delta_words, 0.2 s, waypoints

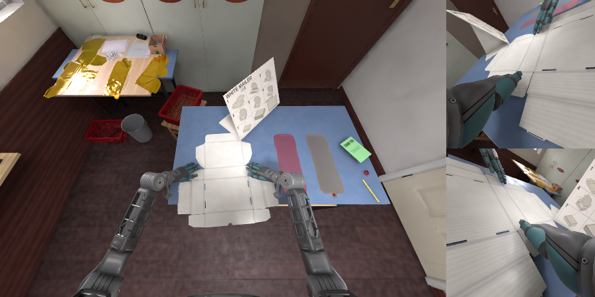R 204 811 202, -1 100 -9, -66 6 75, 29, tips 55 104 74, 26 141 100, 7 153 101, -18 145 97. L -210 810 200, -2 100 -8, -67 -7 -74, 30, tips 55 -104 74, 27 -144 97, 4 -154 101, -18 -145 97. Base. Head 0 64. Camera 1586, 0 90 44, 100 0 0

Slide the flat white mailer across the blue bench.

R right 11 down 1 away 5 tipaway 0 close 2t500500500i500503496m500496504r500500500 L right 11 down 1 near 7 tipaway 0 close 1t500500500i500499499m501502502r500500500 B500500500
